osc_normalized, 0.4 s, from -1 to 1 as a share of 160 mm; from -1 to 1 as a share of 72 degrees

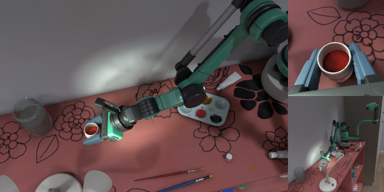R 543 32 31, 81 -14 -57, -17 -98 0, 36. Camera 437 341 641, -6 -53 -85, -97 21 -6

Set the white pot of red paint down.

[0.014, -0.004, -0.041, 0.000, 0.000, 0.000, 0.11]
